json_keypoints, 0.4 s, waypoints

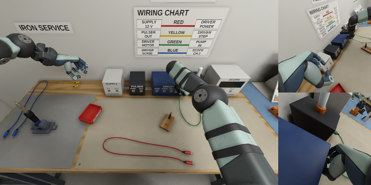R 659 -243 35, 33 28 -90, -21 -91 -37, 0, tips 9 32 88, 15 50 92, 5 39 52, -9 36 47. L 540 236 259, -19 -40 -90, -90 43 -1, 12, tips 14 -22 91, 14 -56 92, 6 -37 63, -8 -34 56. Base. Head 0 45. Camera 133 1 569, 71 0 -71, 0 -100 0
{"right": {"points": [618.6, -276.9, 142.9, 660.7, -233.7, 38.7, 656.4, -251.9, 31.4], "thumb": [8.8, 31.6, 87.9], "index": [15.0, 49.9, 92.0], "middle": [5.2, 38.5, 52.3], "ring": [-8.9, 36.4, 46.6]}, "left": {"points": [562.1, 283.9, 366.5, 525.5, 243.1, 258.6, 554.2, 229.3, 258.8], "thumb": [14.4, -22.2, 90.5], "index": [14.3, -56.5, 91.7], "middle": [5.5, -36.6, 62.5], "ring": [-8.5, -34.0, 55.5]}, "base": [0.0, 0.0, 0.000], "head": [0.000, 0.787]}

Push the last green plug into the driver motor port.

{"right": {"points": [621.8, -276.7, 145.9, 664.7, -233.3, 42.2, 660.9, -251.5, 34.9], "thumb": [19.3, 54.9, 70.5], "index": [22.3, 24.5, 70.2], "middle": [5.2, 38.0, 52.8], "ring": [-8.8, 35.6, 46.9]}, "left": {"points": [562.8, 283.8, 366.2, 525.9, 243.1, 258.3, 555.2, 228.9, 258.5], "thumb": [14.4, -21.5, 90.5], "index": [14.7, -56.0, 91.4], "middle": [5.5, -36.7, 62.7], "ring": [-8.4, -34.0, 55.6]}, "base": [0.2, 0.1, 0.001]}
